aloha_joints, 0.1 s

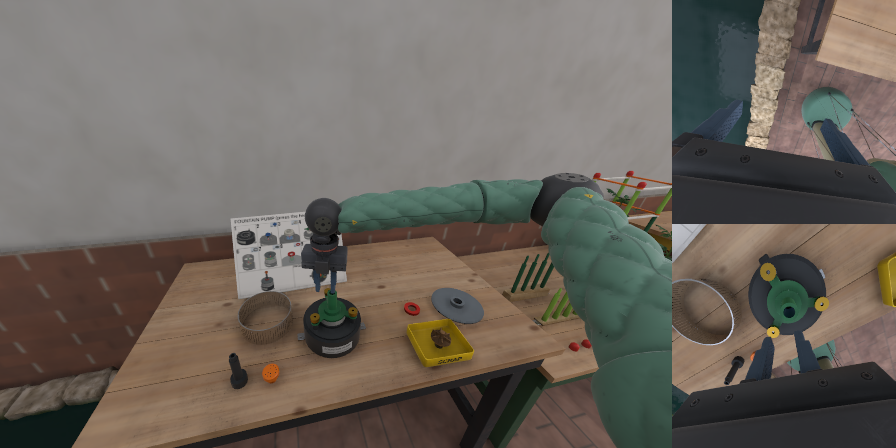R joints 100 42 -100 120 -85 84 97, 642 -97 207, 0 0 -100, -33 -94 0, 30. L joints 114 106 -88 134 103 -113 30, 388 579 341, 0 0 -100, 0 -100 0, 110. Torso joints 630. Base. Camera 149 -16 641, 88 -19 -44, -21 -98 0
[1.993, 1.851, -1.539, 2.331, 1.794, -1.964, 0.522, 1.00, 1.748, 0.732, -1.739, 2.101, -1.488, 1.460, 1.688, 0.27, 0.630, 0.000, 0.000, 0.000]

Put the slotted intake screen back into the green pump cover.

[1.993, 1.853, -1.541, 2.334, 1.792, -1.962, 0.523, 1.00, 1.722, 0.660, -1.735, 2.070, -1.506, 1.442, 1.344, 0.27, 0.632, 0.000, 0.000, 0.000]
